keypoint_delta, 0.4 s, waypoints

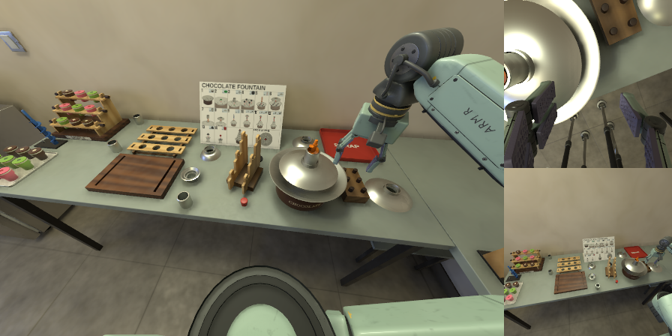R 278 310 334, 3 100 7, 86 1 -51, 70. Base. Camera 550, 0 71 70, 100 0 0

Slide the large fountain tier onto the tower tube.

R621572528509500507499499492 B500500500
